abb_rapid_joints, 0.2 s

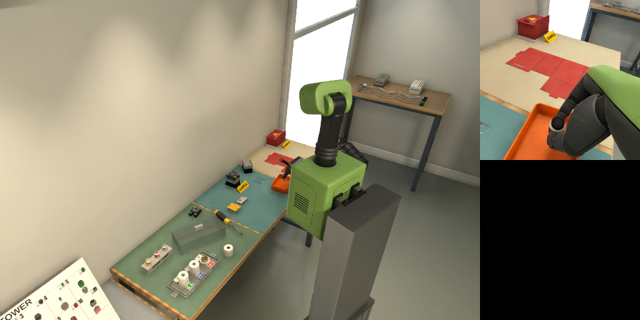R joints 25 28 54 -42 71, 618 -483 78, 40 12 -91, 40 -92 5, 7, tips 15 32 124, 15 62 125, 7 45 63, -10 43 56. Torso joints 874. Base. Camera -485 785 1219, 65 -55 -53, -64 -77 2
MoveAbsJ [24.6,27.8,54.4,-41.6,71.2], vmax, fine, tool0;
g_MoveTo 6.8;
Set_thumb [15.2,31.6,124.0];
Set_index [15.4,62.0,125.3];
Set_middle [6.8,44.8,62.7];
Set_ring [-10.0,43.2,55.7];
Set_torso [874.0];
Set_base [0.0,0.0,0.0];

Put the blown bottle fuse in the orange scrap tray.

MoveAbsJ [26.4,26.5,47.5,-35.9,69.7], vmax, fine, tool0;
g_MoveTo 0.0;
Set_thumb [16.3,44.4,120.0];
Set_index [17.4,49.2,121.1];
Set_middle [6.7,44.8,62.6];
Set_ring [-10.0,43.3,55.7];
